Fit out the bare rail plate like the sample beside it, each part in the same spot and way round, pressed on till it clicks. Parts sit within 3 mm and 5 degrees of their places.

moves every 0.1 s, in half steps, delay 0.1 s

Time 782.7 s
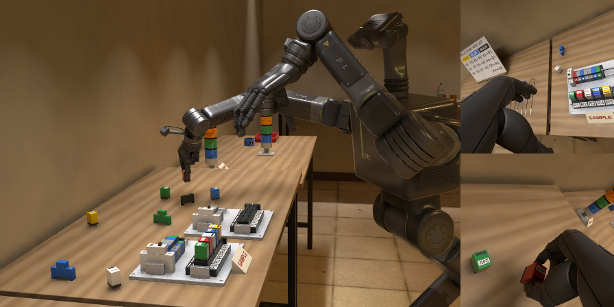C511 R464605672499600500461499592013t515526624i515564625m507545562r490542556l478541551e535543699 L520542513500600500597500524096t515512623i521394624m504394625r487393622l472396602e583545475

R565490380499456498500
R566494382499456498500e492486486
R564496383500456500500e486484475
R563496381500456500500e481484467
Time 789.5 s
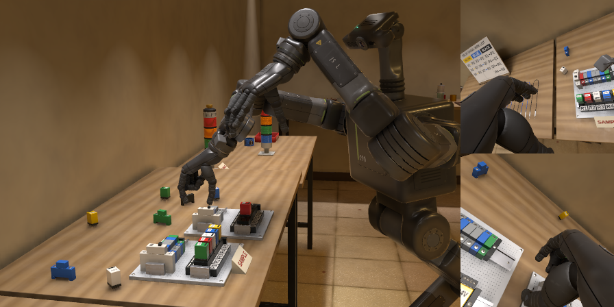C511 R474595560499600500402500522031t515515624i515579625m506544574r490540566l479539559e512537632 L511541504500600500597500524096t515512623i521394624m504394625r487393622l472396602e574545464

B550533501
B553536501
B555537501
B555537501
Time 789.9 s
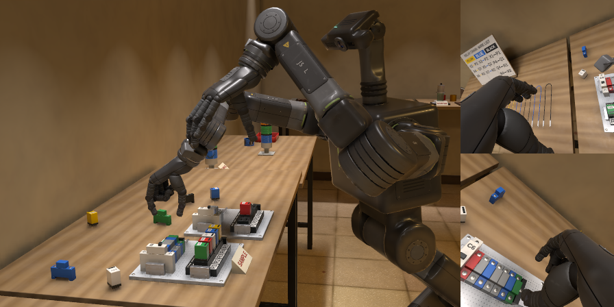C511 R456595539500600500402500521031t515515624i515579625m506544574r490540566l479539559e493537612 L493542482500600500597500525096t515512623i521394624m504394625r487393622l472396602e556545444

B552534502
B549532501
B543528501
B535524501
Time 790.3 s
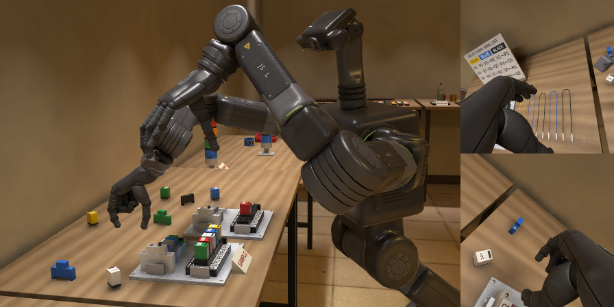C511 R439596520500600500402500521031t515515624i515579625m506544574r490540566l479539559e476537593 L476542463500600500597500525096t515512623i521394624m504394625r487393622l472396602e539545425

B525517501
B516511500
B507505500
hold
